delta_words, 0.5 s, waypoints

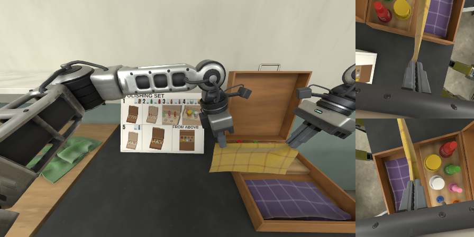R 354 248 277, -33 94 1, 2 0 100, 2. L 137 248 279, 32 95 -1, -2 0 -100, 2. Base. Head 15 30. Camera 453, 0 50 86, 100 0 0

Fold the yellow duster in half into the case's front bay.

R right 110 down 1 away 4 tipright 1 close 2 L right 110 down 2 away 4 ccw 1 close 2 B500500500
